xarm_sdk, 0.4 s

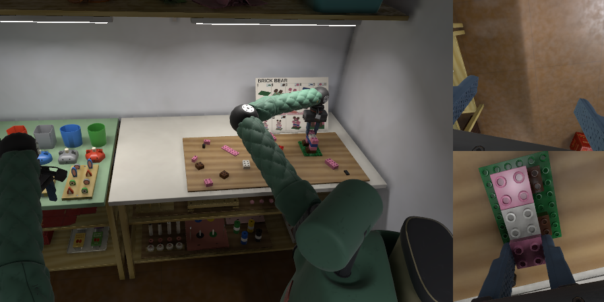R 68 -1069 95, 0 0 -100, 96 28 0, 31. L 865 -52 326, 0 0 -100, 0 100 0, 110. Base. Camera 268 564 1071, 12 -81 -58, -98 -18 6
right.set_servo_cartesian([68.5, -1068.8, 94.7, 179.9, -0.1, 106.1])
right.set_gripper_position(237)
left.set_servo_cartesian([865.0, -51.6, 326.0, 179.9, -0.1, -180.0])
left.set_gripper_position(850)
base.move(0.0, 0.0, 0.0)

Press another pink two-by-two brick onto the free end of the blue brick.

right.set_servo_cartesian([68.1, -1068.3, 90.7, 179.9, -0.1, 106.1])
right.set_gripper_position(0)
left.set_servo_cartesian([864.8, -51.3, 326.2, 179.9, -0.1, -180.0])
